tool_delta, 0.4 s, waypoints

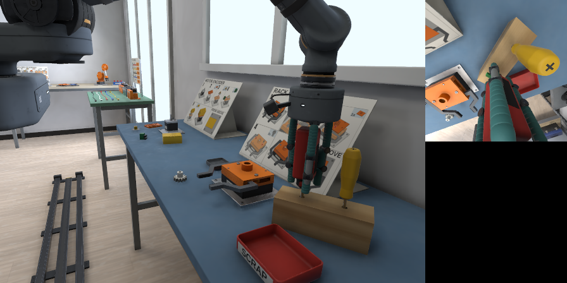R 204 239 519, 0 100 0, 71 0 -71, 47. Base. Camera 1199, 0 29 96, 100 -2 0

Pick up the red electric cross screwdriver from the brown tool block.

R500500460500500500488 B500501500
